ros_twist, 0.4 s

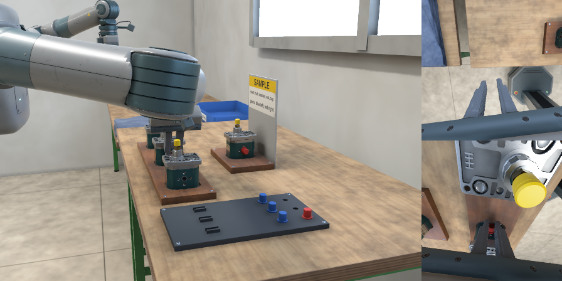R 496 -52 48, 1 49 -87, -100 2 0, 14. L 369 500 214, 0 1 -100, 11 -99 -1, 25. Base. Camera 311 -1113 368, 26 93 -25, 96 -27 -1

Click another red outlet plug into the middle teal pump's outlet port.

right_twist: {linear: {x: 0.001, y: 0.013, z: 0.001}, angular: {x: 0.00, y: 0.00, z: 0.00}}
right_gripper: {position: 0.000}
left_twist: {linear: {x: 0.000, y: -0.003, z: 0.001}, angular: {x: 0.00, y: 0.00, z: 0.00}}
left_gripper: {position: 0.025}
cmd_vel: {linear: {x: 0.000, y: 0.000}, angular: {z: 0.000}}
